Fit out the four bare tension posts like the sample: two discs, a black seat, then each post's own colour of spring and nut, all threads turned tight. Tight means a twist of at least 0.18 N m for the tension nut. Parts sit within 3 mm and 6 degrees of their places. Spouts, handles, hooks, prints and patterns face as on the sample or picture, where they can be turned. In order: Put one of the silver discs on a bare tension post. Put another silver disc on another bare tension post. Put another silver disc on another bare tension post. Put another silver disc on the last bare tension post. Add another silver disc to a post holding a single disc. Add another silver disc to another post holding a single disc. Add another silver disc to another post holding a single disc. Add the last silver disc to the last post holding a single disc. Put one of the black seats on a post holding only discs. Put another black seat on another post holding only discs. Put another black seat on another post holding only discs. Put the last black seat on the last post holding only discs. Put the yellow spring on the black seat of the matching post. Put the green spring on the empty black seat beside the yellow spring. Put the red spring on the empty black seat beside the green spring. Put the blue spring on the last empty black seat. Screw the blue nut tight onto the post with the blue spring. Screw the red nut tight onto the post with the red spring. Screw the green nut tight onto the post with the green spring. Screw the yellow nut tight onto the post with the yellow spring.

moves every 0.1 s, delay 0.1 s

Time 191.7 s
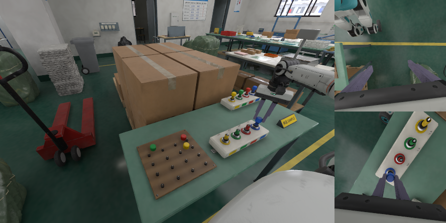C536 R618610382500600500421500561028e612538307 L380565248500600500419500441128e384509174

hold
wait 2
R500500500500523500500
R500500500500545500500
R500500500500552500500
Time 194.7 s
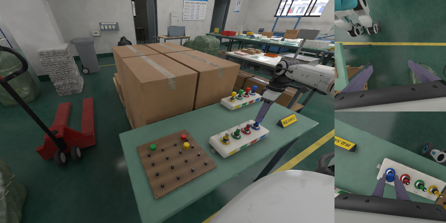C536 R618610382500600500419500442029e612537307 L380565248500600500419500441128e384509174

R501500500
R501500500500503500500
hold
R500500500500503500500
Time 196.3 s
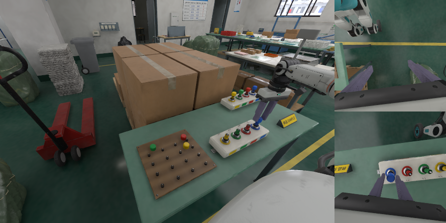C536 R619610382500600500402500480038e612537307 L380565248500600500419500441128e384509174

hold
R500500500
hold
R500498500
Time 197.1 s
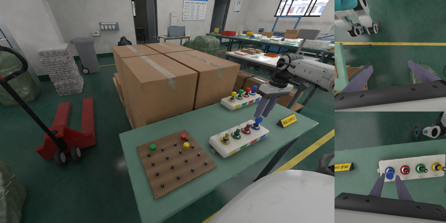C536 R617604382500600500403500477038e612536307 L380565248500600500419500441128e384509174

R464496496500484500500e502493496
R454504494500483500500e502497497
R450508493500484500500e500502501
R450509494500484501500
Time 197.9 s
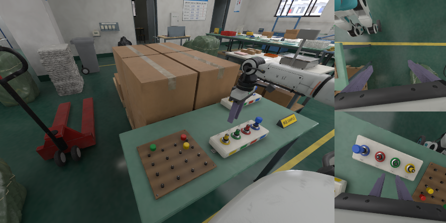C536 R578607376501600500425501433038e612540308 L380565248500600500419500441128e384509174

R451512494500484501500
R451512494500484500500
R451511494500484500500
R450511494500484500500
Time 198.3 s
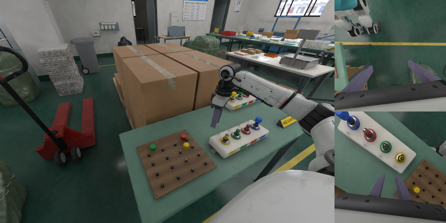C536 R556612373500600500444500417038e603557315 L380565248500600500419500441128e384509174

R451512494500484500500
R451512494500484501500
R451511494500484501500
R453511494500484500500
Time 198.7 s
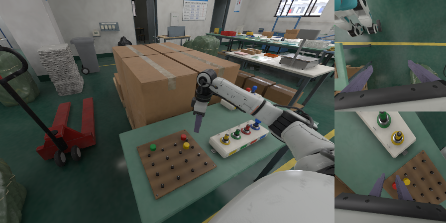C536 R534617370500600500466500406038e590567321 L380565248500600500419500441128e384509174

R464513496500484500500
R477513497500485500500
R489508498500491501500
hold
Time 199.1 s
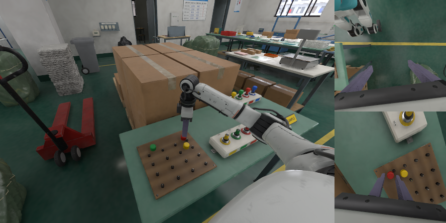C536 R520623368501600500489500401038e579572325 L380565248500600500419500442128e384509174

hold
hold
R500511500
R500521500
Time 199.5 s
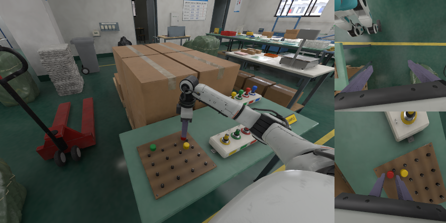C536 R520623369500600500489500401038e578572325 L380565248500600500419500442128e384509174

R500520500
R500511500
R500505500
hold
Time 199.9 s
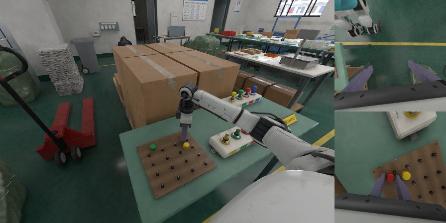C536 R520630368500600500489500401038e579574324 L380565248500600500419500441128e384509174

hold
hold
R500500499500500500486
hold
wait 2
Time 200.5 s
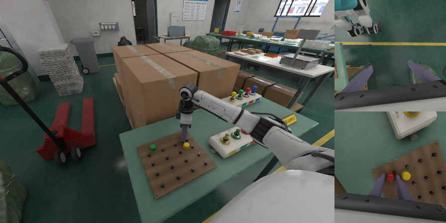C536 R520631368500600500489500401038e579575323 L380565248500600500419500441128e384509174

R500500500500500500493
hold
R500492500
R500478500500500500504
R504469501500497500500
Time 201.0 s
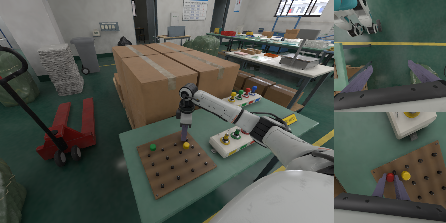C536 R520629368500600500489500401028e579574324 L380565248500600500419500441128e384509174

R512468501500491499500
R524473501500486500500e520479500
R538482502499484500500e533474493
R546488502499483500500
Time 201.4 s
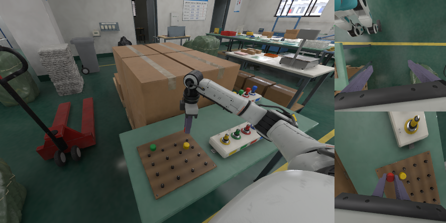C536 R525616369500600501502501400028e583567325 L380565248500600500419500441128e384509174

R548490502500483500500
R548489502500484500500
R547488502500484500500
R547489503500483500500
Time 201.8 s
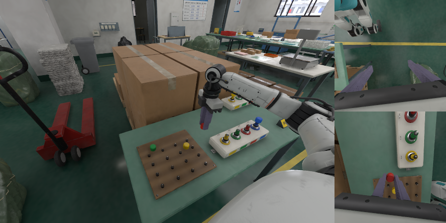C536 R546611370500600500527500404028e599557318 L380565248500600500419500441128e384510174

R548489503500483499500
R548490502500483499500
R548490502500483500500
R548492503500483500500
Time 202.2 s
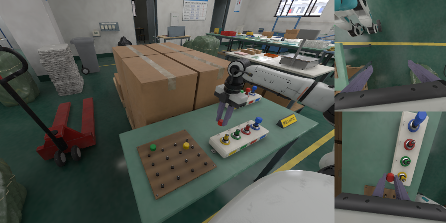C536 R567606371500600500551500414028e610543310 L380565248500600500419500441128e384510174

R548496503500483500500
R548500502500483499500
R548501502500483499500
R541503502500483500500
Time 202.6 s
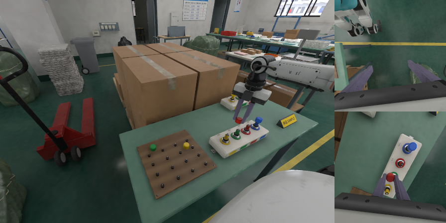C536 R589604373500600500571500430028e615531303 L380565248500600500419500441128e384510174

R528509502500483500500
R515510501501487499500
hold
hold
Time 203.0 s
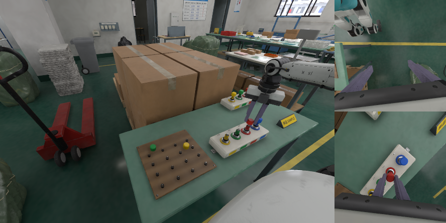C536 R602607374500600500586500448028e616528301 L380565248500600500419500441128e384510174

hold
hold
R500501500
R499502500
R499503499
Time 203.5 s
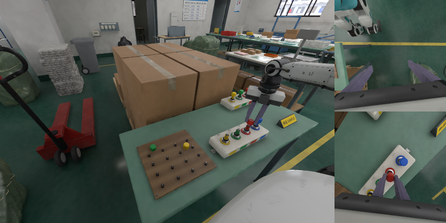C536 R602607374500600500586500449028e616528300 L380565248500600500419500441128e384510174

R500503499
R500504500
R500504500
R500504500500499500500
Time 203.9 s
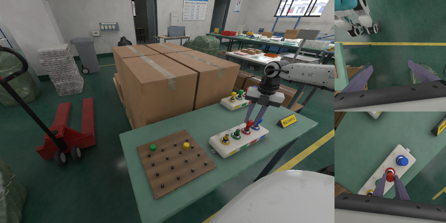C536 R602609373500600500586500449028e616528301 L380565248500600500419500441128e384510174

hold
hold
hold
R500501500500520500500
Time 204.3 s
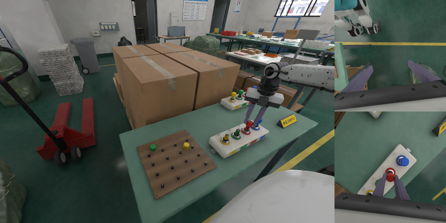C536 R602610373500600500586500450028e616528301 L380565248500600500419500441128e384510174

R500501500500540500500
R500501500500546501500
R501501500500546501500
R501501500500546500500
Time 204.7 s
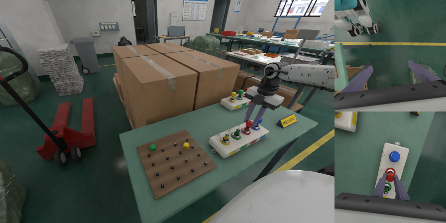C536 R602610373500600500546500411028e616527301 L380565248500600500419500441128e384510174

R500501500499546500500e500503500
R500501500499546500500
R500501500500546500500
R501501500500546500500
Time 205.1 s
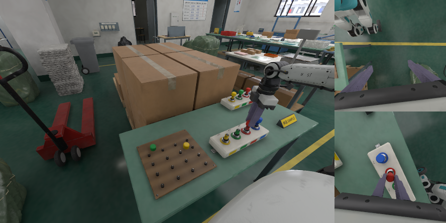C536 R602609374500600500478500402028e616527301 L380565248500600500419500441128e384509174

R501501500499547500510
R500501500500547500506
R500501500500539500500
R500501500500503500500
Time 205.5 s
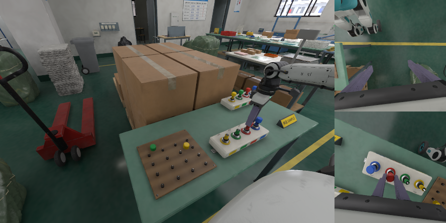C536 R602610374500600500420500440028e615526301 L380565248500600500419500441128e384509174

R500500500500466500500
R500499500500449500500
R500500500500445500500
R500500500500445500500
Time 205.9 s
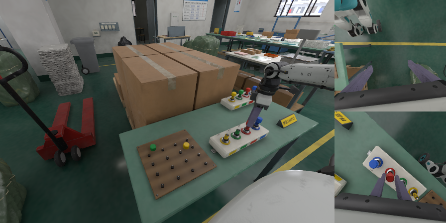C536 R602610373500600500458500409034e615526301 L380565248500600500419500441128e384509174

R500500500500446500500
R500500500500446500500e502505498
R500500500500446500500
R500500501500445500500
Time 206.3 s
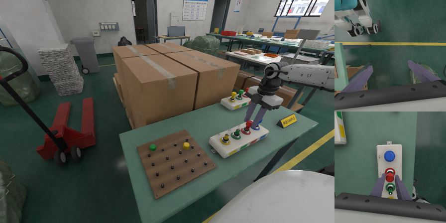C536 R602610373500600500539500408034e616528301 L380565248500600500419500442128e384510174

R500500500500445500500
R500500500501446500500
R500500500501446500500
R500499500500446500500
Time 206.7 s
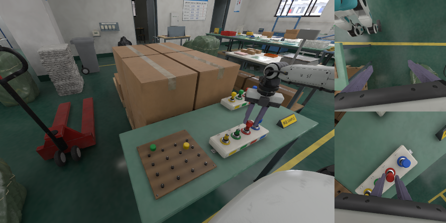C536 R602610373500600500594500467034e616528301 L380565248500600500419500441128e384510174

R500500500500446500500
R500500500500446500500
R500500500500445500500
R500500500500445500500
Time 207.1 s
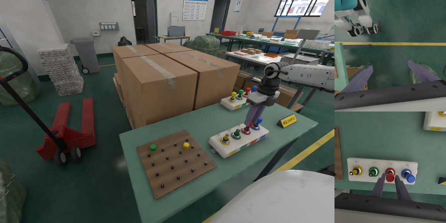C536 R602610373500600500588500548034e616529301 L380565248500600500419500441128e384510174

R500501500500446500500
R500500500500446500500
R500500500500446500500
R500500500500446500500e501504499
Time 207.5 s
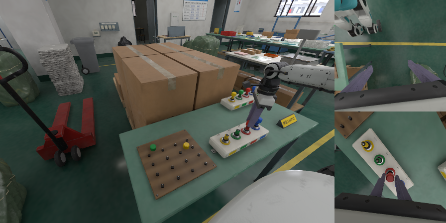C536 R602610374500600500524500597034e616529301 L380565248500600500419500441128e384510174

R500500500500445500500
R500500500500445500500
R500500500500446500489
R500500500500446500500
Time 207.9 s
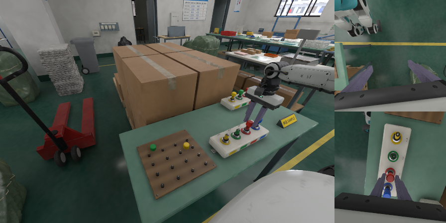C536 R602610373500600500444500583034e616530301 L380565248500600500419500441128e384509174

R500500500500449500500
R500500500500469500500
R500500500500490500500
hold
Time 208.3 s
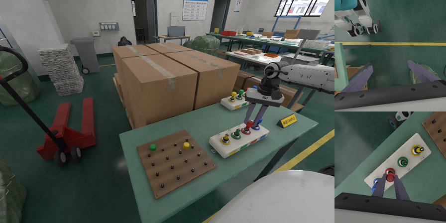C536 R602610373500600500407500538028e616530301 L380565248500600500419500441128e384509174

R500500500500500500493
hold
R500500500500500500504
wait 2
R500500500500523500500
R500500500500546500500
R500500500500554500500
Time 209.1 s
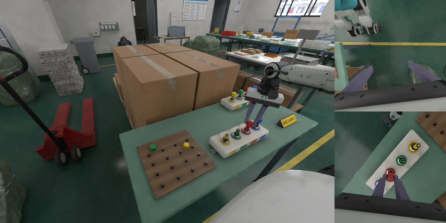C536 R602610373500600500419500559028e616530301 L380565248500600500419500441128e384509174

R500500500500554500500
R500500500500554500500e501502499
R500500500500555500500
R500500500500555500500
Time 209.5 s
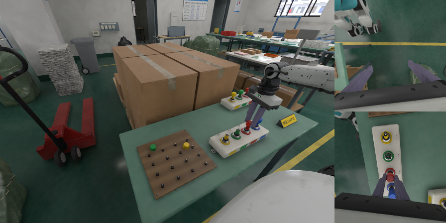C536 R602610373500600500489500599028e616530301 L380565248500600500419500442128e384510174

R500500500500554500500
R500500500500554500500
R500500500500555500500
R500500500500555500500
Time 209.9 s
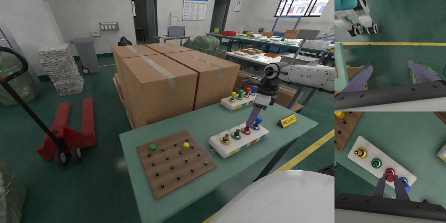C536 R602610373500600500566500575028e616529301 L380565248500600500419500441128e384510174

R500500500500554500500
R500500500500554501500
R500500500500555501500
R500500500500555500500
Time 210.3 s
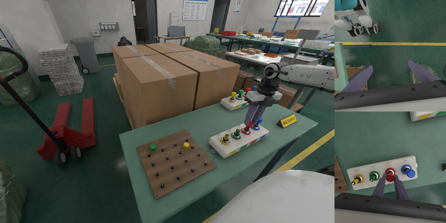C536 R602610373500600500600500502028e616528301 L380565248500600500419500441128e384510174

R500500500500554500500
R500500500500554500500e500501500
R500500500500554500500
R500500500500554501500
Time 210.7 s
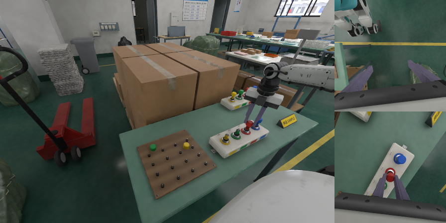C536 R602610373500600500569500427028e616528301 L380565248500600500419500441128e384509174

R500500500500555501500
R500500500500555500500
R500500500500554500500
R500500500500554500500e500500500
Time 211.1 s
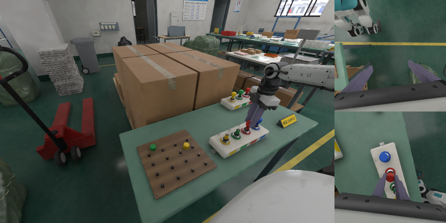C536 R602610373500600500492500400028e615527301 L380565248500600500419500441128e384509174

R501500500500555500510
R501500500500555500507
R500500500500547500500
R500500500500508500500
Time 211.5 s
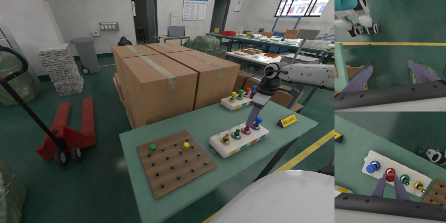C536 R602610373500600500422500438031e615526301 L380565248500600500419500441128e384509174

R500500500500467500500
R500500500500449500500
R500500500500446500500
R500501500500445500500
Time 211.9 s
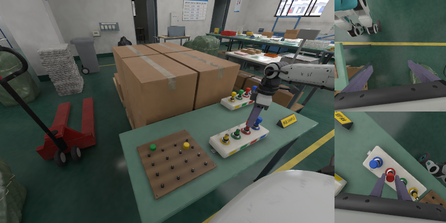C536 R602610373500600500458500409035e615526301 L380565248500600500419500441128e384509174

R500501500500445500500
R500500500500446500500
R500500500500446499500e502506498
R500500500500445500500
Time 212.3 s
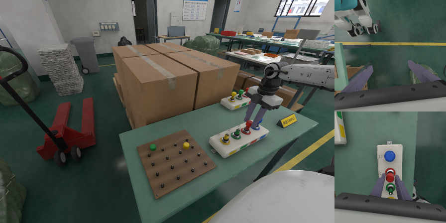C536 R602610373500600500539500408035e615527301 L380565248500600500419500441128e384509174

R499500500500445500500
R500500500500446500500
R500500500500446500500
R500500500500446500500
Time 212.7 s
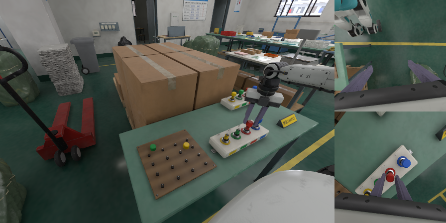C536 R602610373500600500594500467035e616529301 L380565248500600500419500441128e384509174

R500500500500446500500
R500500500500446500500
R500500500500445500500
R500500500500445500500
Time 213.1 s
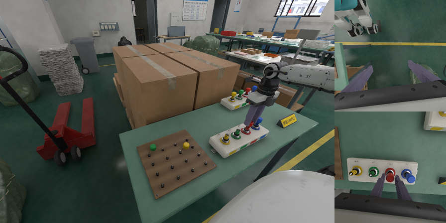C536 R602610373500600500588500548035e616529301 L380565248500600500419500441128e384509174

R500500500500446500500
R500500500500446500500
R500500500500446500500
R500500500500446500500
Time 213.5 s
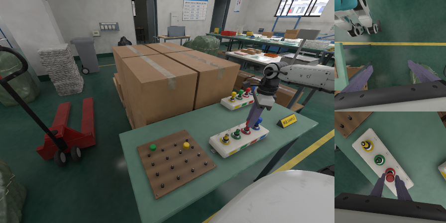C536 R602610373500600500524500597035e616529301 L380565248500600500419500441128e384509174

R500500500500446500500
R500500500500445500500
R500500500500445500488
R500500500500446500500
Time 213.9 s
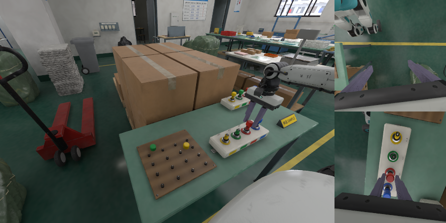C536 R602610373500600500444500583035e616529301 L380565248500600500419500441128e384509174

R501500500500450500500e501505500
R500500500500469500500
R500500500500489500500
hold
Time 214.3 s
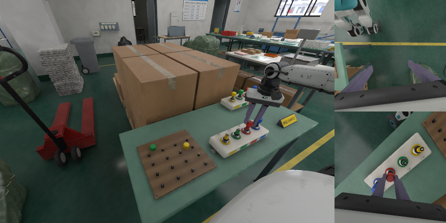C536 R602610374500600500408500538028e616530300 L380565248500600500419500441128e384509174

hold
R500500499500500500492
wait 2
R500500499499523500500
R500500499499547500500
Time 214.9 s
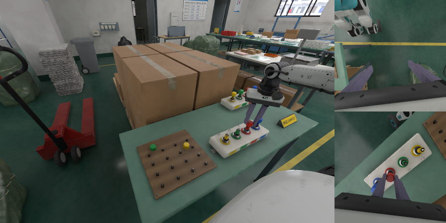C536 R602610373500600500409500542028e617530300 L380565248500600500419500441128e384509174

R500500499500554500500
R500500499500554500500
R500500500499555500500
R500500500499555500500
